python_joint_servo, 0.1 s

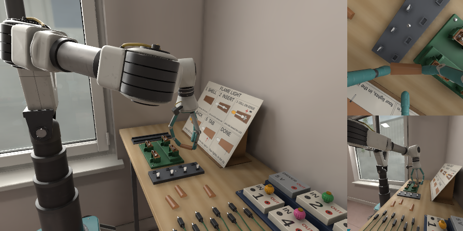R joints 81 53 -93 124 73 -80 -26, 520 -178 93, 11 5 -99, -15 99 3, 53, tips 0 -34 200, 31 20 200, -25 15 199. Torso joints 362. Base. Camera 169 -924 492, 34 88 -33, 93 -36 0
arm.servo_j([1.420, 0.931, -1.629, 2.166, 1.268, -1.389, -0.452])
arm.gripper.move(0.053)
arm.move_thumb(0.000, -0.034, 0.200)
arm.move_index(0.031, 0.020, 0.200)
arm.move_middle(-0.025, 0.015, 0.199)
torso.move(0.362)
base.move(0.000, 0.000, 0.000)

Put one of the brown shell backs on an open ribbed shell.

arm.servo_j([1.373, 0.873, -1.624, 2.255, 1.140, -1.439, 0.094])
arm.gripper.move(0.039)
arm.move_thumb(0.000, -0.029, 0.199)
arm.move_index(0.027, 0.012, 0.199)
arm.move_middle(-0.025, 0.014, 0.199)
